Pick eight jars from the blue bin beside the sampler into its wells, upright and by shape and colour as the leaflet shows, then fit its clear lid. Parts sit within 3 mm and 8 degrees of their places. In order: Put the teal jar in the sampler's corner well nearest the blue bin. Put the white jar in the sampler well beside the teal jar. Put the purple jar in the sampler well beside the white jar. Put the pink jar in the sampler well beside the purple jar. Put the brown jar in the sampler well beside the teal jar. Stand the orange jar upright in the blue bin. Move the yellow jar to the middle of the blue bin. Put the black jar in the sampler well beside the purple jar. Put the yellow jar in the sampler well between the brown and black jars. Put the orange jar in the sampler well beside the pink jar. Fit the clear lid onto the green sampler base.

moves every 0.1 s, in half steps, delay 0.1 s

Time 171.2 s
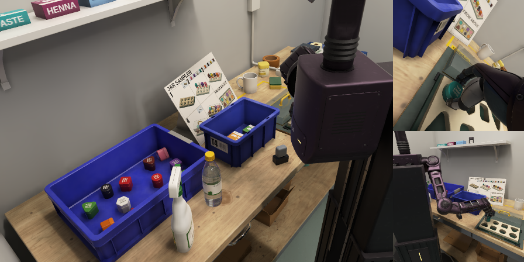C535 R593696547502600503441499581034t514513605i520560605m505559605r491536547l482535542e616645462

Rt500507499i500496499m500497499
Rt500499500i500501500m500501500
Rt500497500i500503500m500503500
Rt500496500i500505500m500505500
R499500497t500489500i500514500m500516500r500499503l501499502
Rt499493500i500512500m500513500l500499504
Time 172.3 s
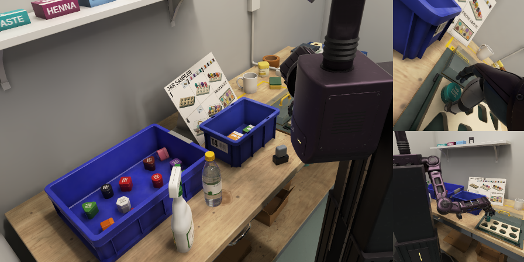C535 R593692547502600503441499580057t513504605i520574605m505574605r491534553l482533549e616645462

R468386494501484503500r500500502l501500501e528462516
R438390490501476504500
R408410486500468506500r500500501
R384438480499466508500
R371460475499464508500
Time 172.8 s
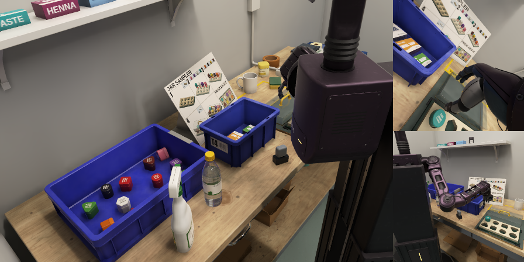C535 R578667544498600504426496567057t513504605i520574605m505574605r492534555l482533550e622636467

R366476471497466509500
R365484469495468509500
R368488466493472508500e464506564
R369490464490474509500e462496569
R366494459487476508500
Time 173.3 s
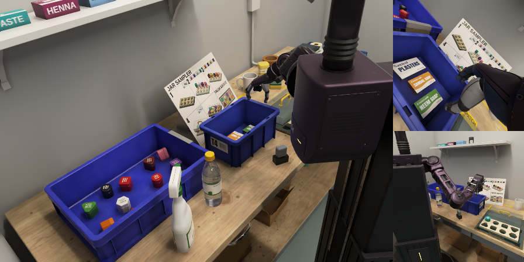C535 R543661536491600497410493543057t513504605i520574605m505574605r492534555l482533550e615637482

R369496458485478506500
R370494454482480502500e436484582
R371492450478482501500e429476584
R375492445477486501500e414486572
R377490439473488499500e404492560
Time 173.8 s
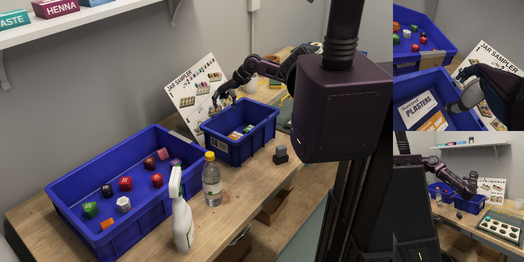C535 R509660523490597479404496526057t513504605i520574605m505574605r492534555l482533550e598635503

R378488431467492497500e397486556
R386486425464496494500e395482547
R395482416461502491500
R404480408458508488500
R409478400456512487500
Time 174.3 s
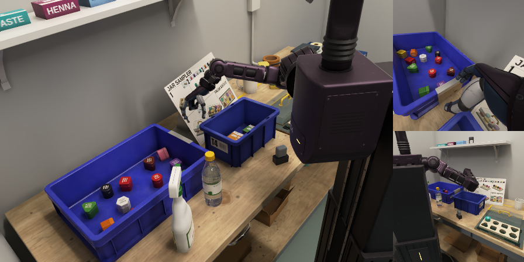C535 R479656502498586449403510521057t513504605i520574605m505574605r492534555l482533550e571630516

R415478395458516488500
R418480394468518489500e410524478
R416484393479516493500e405536463
R408488393495510496500e391530453
R402496397511504498500e381508451
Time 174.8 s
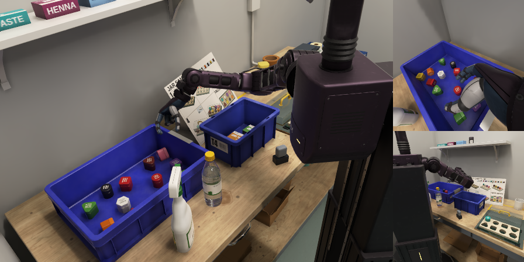C535 R457651474499569428408528528057t513504605i520574605m505574605r492534555l482533550e546633514

R394504403529498501500e373484451
R391514410542492506500e372470442
R392526419550486508500e381476422
R397538425556482510500
R411562434551478513500
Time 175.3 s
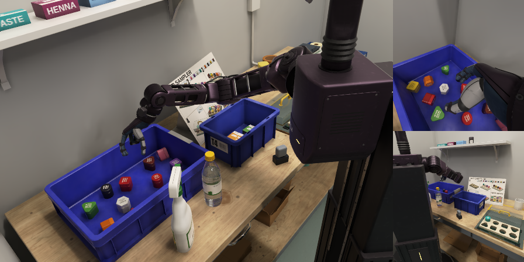C535 R429656452501589454406516529057t513504605i520574605m505574605r492534555l482533550e513630497

R424588445544472515500
R448612461528470512500
R472624478514474509500
R489612490506482506500
R497584495501490504500
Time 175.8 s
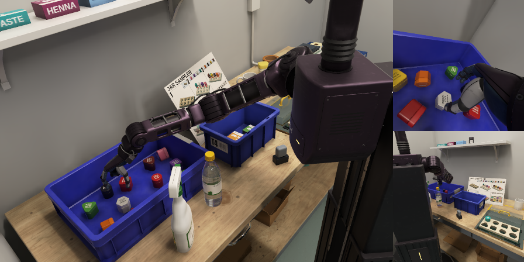C535 R414684442500598479400502508057t513504605i520574605m505574605r492534555l482533550e500633475

R501548496
hold
R503504497502500501500
hold
hold
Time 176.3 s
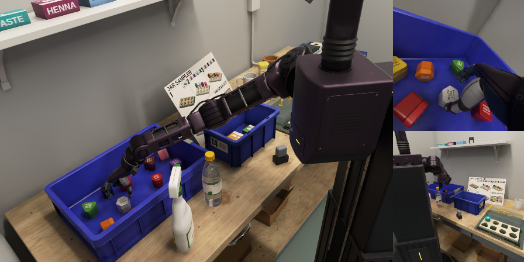C535 R414693442500598479400501505057t513504605i520574605m505574605r492534555l482533550e500635470

R504502495499498502500
R506510494499496502500
R508518496
R508520496500498500500
R505522497
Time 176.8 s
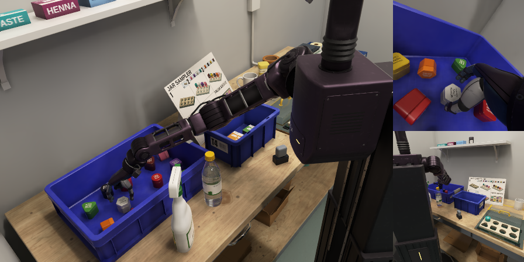C535 R415695442499598479400500503057t513504605i520574605m505574605r492534555l482533550e501636469

R503520499
R501514498
R501508498
hold
R503500499
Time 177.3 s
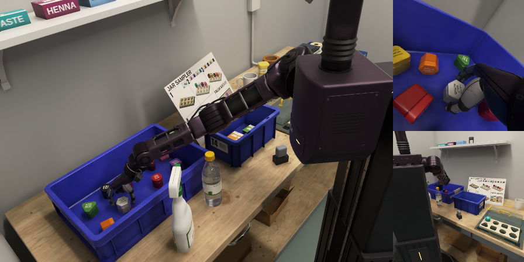C535 R415700441500598479400500503057t513504605i520574605m505574605r492534555l482533550e501637467

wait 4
R503498497
R505498497
hold
hold
hold
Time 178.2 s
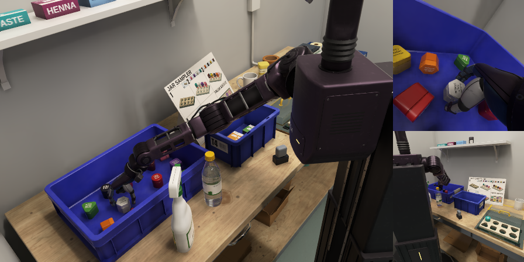C535 R415700441499598479400500503057t513504605i520574605m505574605r492534555l482533550e501638467

R503498497t499504500i500495500m500495500
hold
Rt500504500i500495500m500495500
Rt500504500i500495500m500495500
Rt500504500i500495500m500495500
Rt500504500i500495500m500495500
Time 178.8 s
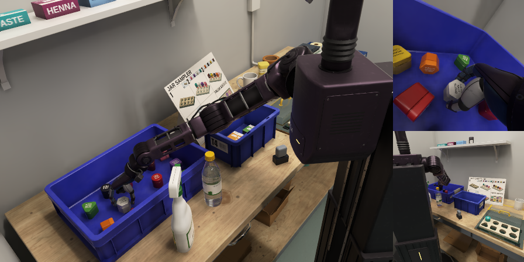C535 R415700441499598479400500503045t513510605i520567605m505567605r492534555l482533550e501638467

Rt500504500i500495500m500495500
Rt500504500i500495500m500495500
R503490499t500501500i500499500m500499500
R503462499t501508499i499497499m500497499r500500499l500500499
R504428501497500503500t501516498i499494499m500494498r500500497l500500498
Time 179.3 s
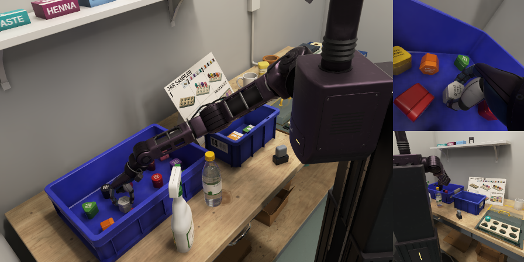C535 R415698441500598479400500503039t513511605i520562606m505563606r492534555l482533550e501638468

R509398511489502509500t501520496i499491498m500491497
R517388525480504516500t501518496l501500498
R531400540466506524500t501519496i499489498m499490497r500500498l501500498
R543422555457508532500r500500498
R555430569454510537500r500500498l500500498
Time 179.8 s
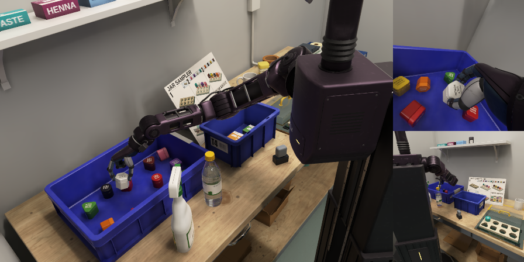C535 R419673447485591462401487508036t512514604i520562605m505562605r492534552l483533547e510637486

R567436582459512535500
R579444590471518528500r500500498l500500498
R587454593483524518500
R593464593494528504500
R594472589504532495500r500501498l500501499
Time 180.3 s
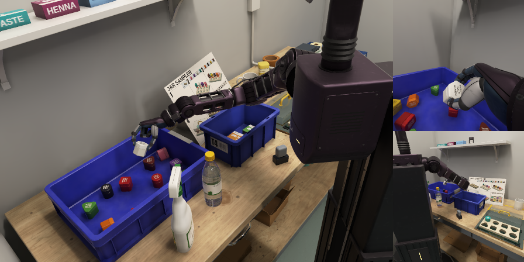C535 R438658471457572446410468529036t512514604i520562605m505562605r492534549l482533544e539639507

R596476590509534486500
R596482590509536480500
R598486590510538478500
R599488588508536475500
R598490586507534473500
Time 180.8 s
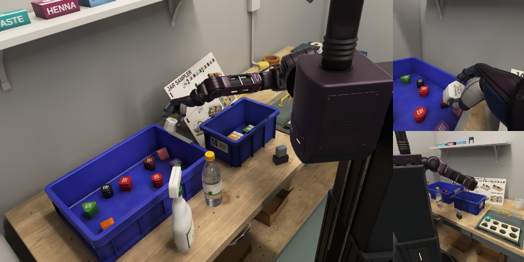C535 R464653496454582466420477555036t512514604i520562605m505562605r492534548l482534544e565631516

R600492585505534474500
R603492583500534475500
R609494583497534478500
R610494580493532483500
R613494578491530489500
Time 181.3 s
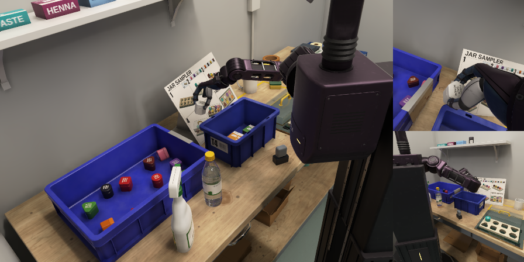C535 R491651519464591479436493577036t512514604i520562605m505562605r492534548l482534544e587626514

R616494575489528494500e577518442
R620496570487528500500e573522434
R624500565486526504500
R627502562489524507500e558520429
R629506556491522508500e548524426
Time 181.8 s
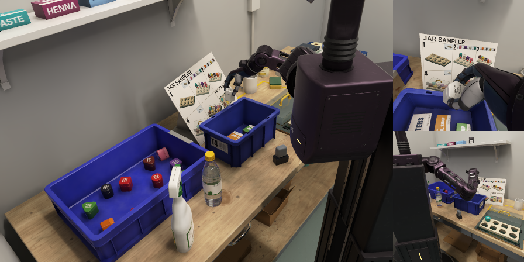C535 R522650538459589478457503590036t512514604i520562605m505562605r492534548l482534544e607629500

R628514547493520508500e541514434
R629520544496516505500r499501499l500501499e527520439
R625528536497512501500e517520449
R621538528501506496500e519506458
R621544524506502489500e522494467
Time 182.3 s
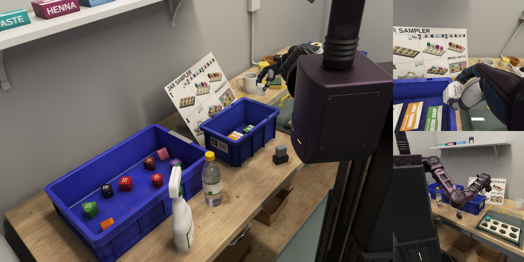C535 R556655551452585480470506595036t512514604i520562605m505562605r491535547l482535543e617635482

R618550519508498484500e517492474
R616556514508496482500
R611560510511496479500e502508482
R609566508513496475500e493520483
R604574504513500473500e491520484
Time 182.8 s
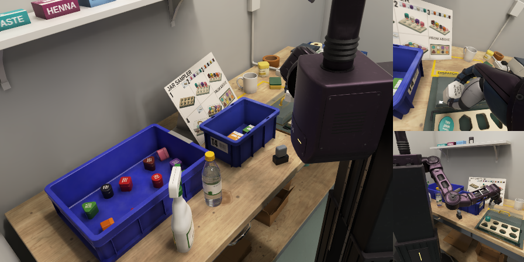C535 R589670556466593486468502595036t512514604i520562605m505562605r491535547l482535543e621634475

R590578501513504475500
R556572498508506484500
R524558498503506491500
R503532499
hold
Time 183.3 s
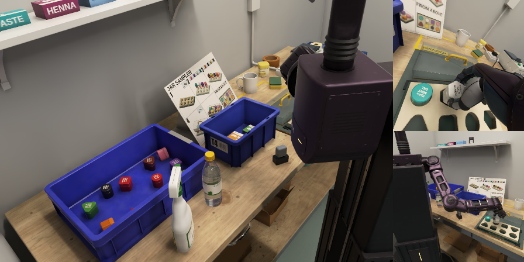C535 R606688557479598494471500596036t512514604i520562605m505562605r491535547l482535543e618640472

hold
hold
hold
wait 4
R496498499
R494498498
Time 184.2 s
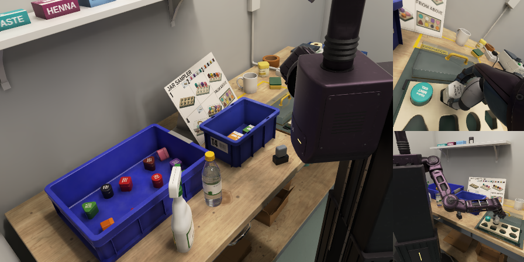C535 R606689557480598494471500596036t512514604i520562605m505562605r491535547l482535543e618640472

R494498498
hold
hold
R496500499502502501500
R494504500
R494508500500502500500
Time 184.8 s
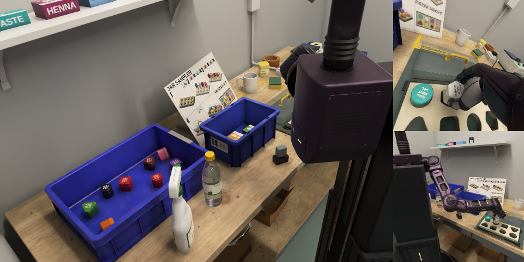C535 R605689557479598495472499596036t512514604i520562605m505562605r491535547l482535543e617640472

R491508501500502500500
R494508500
R496510499
R499510497
R499510497
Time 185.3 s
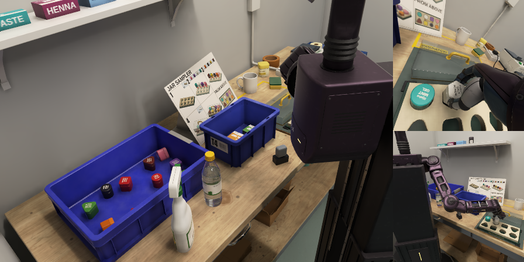C535 R604692558479598495473499596036t512514604i520562605m505562605r491535547l482535543e616642472

R497510497
R497510497
R499510497
R499508497
R498508499
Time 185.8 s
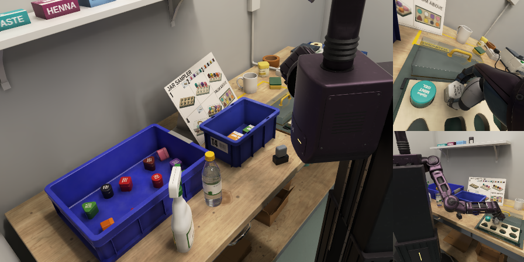C535 R604695558479598495473499596036t512514604i520562605m505562605r491535547l482535543e615643472

R498506499
R497502497
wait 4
Rt501515497i499491498m500492498r500501500
Rt500506499i500497499m500497499
Rt500499500i500501500m500501500r500499500
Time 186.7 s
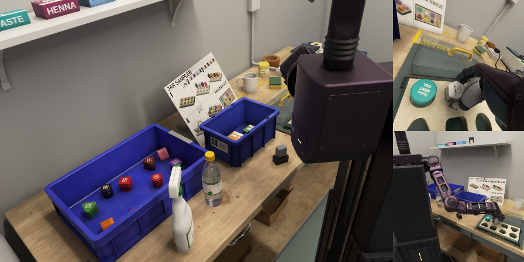C535 R604696558479598495473499596037t512513604i520562605m505563605r491536547l482535543e614643473

Rt500497500i500503500m500503500r500499500
Rt500496500i500505500m500505500
Rt500493500i500509500m500508500r500499502l500498502
Rt500496500i500507500m500506500r500499505l500498504
Rt501499500i500504500r500499504l500499503
R498496499l500501504
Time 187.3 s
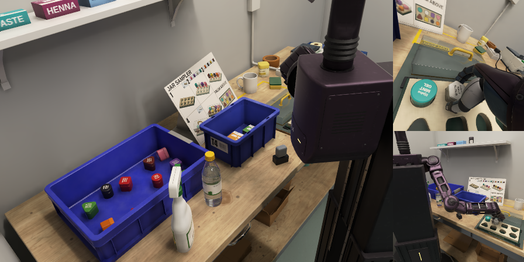C535 R604696558479598495473499596052t512506604i520571605m505571605r491534550l482533545e614643472

R498470499r500501503l501500503
R499438497r500500504l501500503
R499404497r500501503l501499502
R491382497r500500502e522474499
R454392497504496499500e505492504
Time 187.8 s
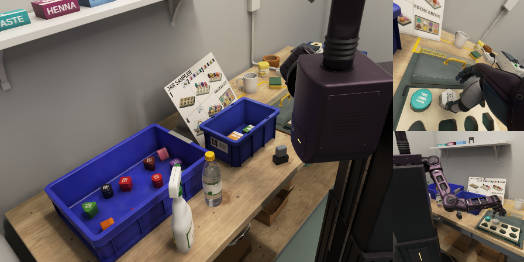C535 R604681558480598495473499596052t513507604i520572605m505571605r492534555l482533550e619639471

R413424496506490500500e496504507
R382456494510484501500e484516509
R370478490513482500500e473528510
R366488484515480501500
R363490479514478503500e472524514
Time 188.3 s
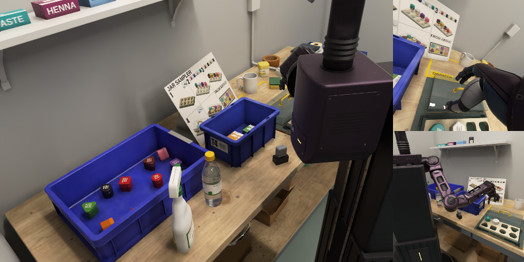C535 R578666556480598501462491592052t513507604i520572605m505571605r492534555l482533550e617641472

R367490474514474503500e473518518
R369490470514472503500
R369492464512470502500
R367492457511466499500
R372492453508464496500
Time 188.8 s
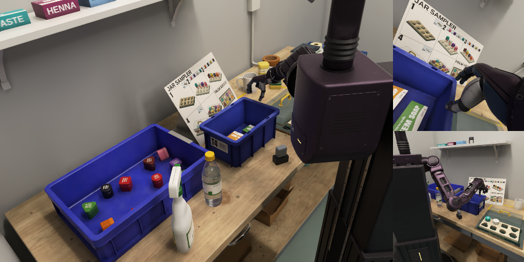C535 R543664549478597508441480578052t513507604i520572605m505571605r492534555l482533550e608647477

R374490449506460496500
R378492444504458493500
R380492438505456491500
R379492434504454489500e445478574
R381492428504450487500e447450594
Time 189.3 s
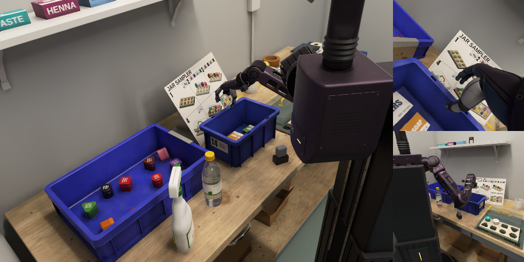C535 R510662534482598506415481549052t513507604i520572605m505571605r492534555l482533550e595648491

R387494424506446483500e434440596
R390496418506444481500e412444586
R397496417506444483500
R406496417508444484500
R412494417511444485500
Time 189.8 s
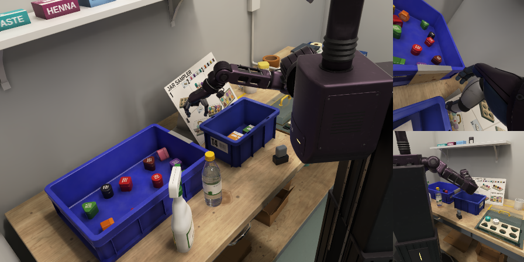C535 R481661512495600506400495501052t513507604i520572605m505571605r492534555l482533550e574635513

R418496417513444487500e389452528
R425500422514444490500e396484501
R431506424515442494500e402504484
R447536438511446498500e429512478
R464572456511452499500e458526475
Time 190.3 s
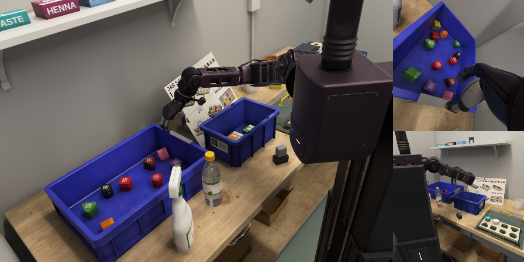C535 R462662492499598519413509451052t513507604i520572605m505571605r492534555l482533550e546626518

R482602477506472502500
R494620492
R503608497500498500500
R503582497
R501544496
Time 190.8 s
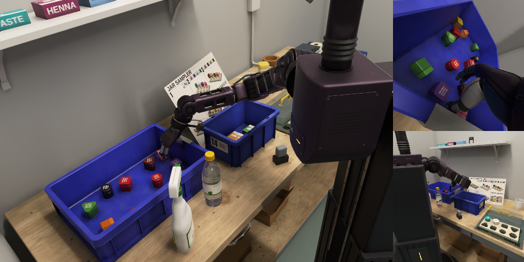C535 R458688489496597523423511437052t513507604i520572605m505571605r492534555l482533550e541636510

hold
R503502499
hold
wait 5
R503500497
hold
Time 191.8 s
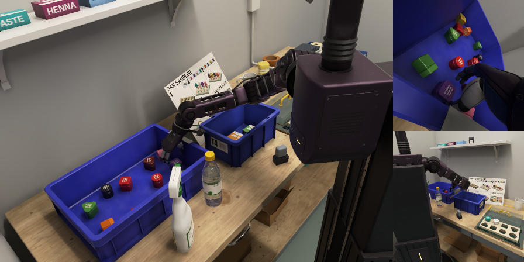C535 R458692489496597523423511438052t513507604i520572605m505571605r492534555l482533550e541638509

hold
hold
R503514497499498502500
R506530496t499500500
R506532496
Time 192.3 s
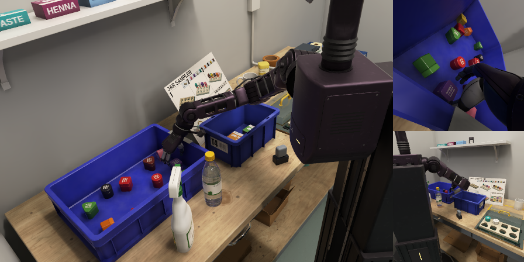C535 R459694488495597522423510437051t513508604i520572605m505571605r492534555l482533550e541639508

R503524497
R503516499
R503510499t500499500
Rt500498500
hold
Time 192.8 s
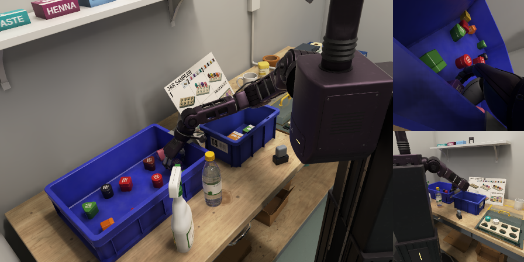C535 R459700488495597522423510437050t512509605i520572605m505571605r492534555l482533550e542641507

R501500498
Rt501498500
Rt501504500i500495500m500495500
hold
Rt500505500i500495500m500495500
Rt500504500i500495500m500495500
Rt500504500i500495500m500495500
